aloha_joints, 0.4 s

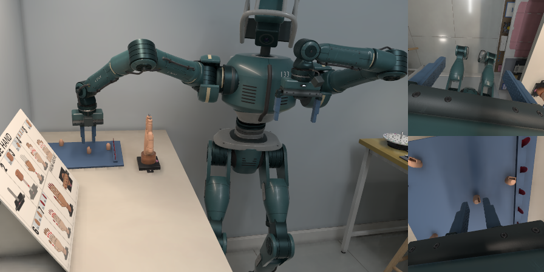R joints 118 40 103 97 65 53 37, 84 -664 67, -11 -3 -99, -30 95 0, 27. L joints 116 25 -88 109 -63 94 -94, 350 45 280, 0 0 -100, 0 -100 0, 110. Torso joints 352. Base. Camera 1390 -327 586, -94 8 -34, 6 100 7
[2.030, 0.433, -1.532, 1.902, -1.100, 1.648, -1.645, 1.00, 2.052, 0.697, 1.803, 1.687, 1.128, 0.916, 0.646, 0.24, 0.352, 0.000, 0.000, 0.000]

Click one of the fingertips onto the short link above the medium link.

[2.030, 0.434, -1.532, 1.902, -1.100, 1.648, -1.646, 1.00, 2.001, 0.752, 1.913, 1.661, 1.161, 0.833, 0.639, 0.24, 0.352, 0.000, 0.000, 0.000]
